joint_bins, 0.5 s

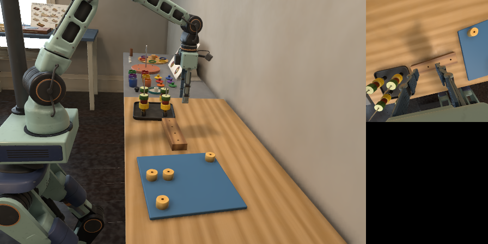R joints -27 25 -11 89 5 66 15, 517 169 176, 0 0 -100, -1 -100 0, 54. Torso joints 344. Base. Camera 278 -940 578, 20 89 -42, 98 -17 9

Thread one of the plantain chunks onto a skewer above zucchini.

167 141 123 134 134 110 81 100 128 128 128 128
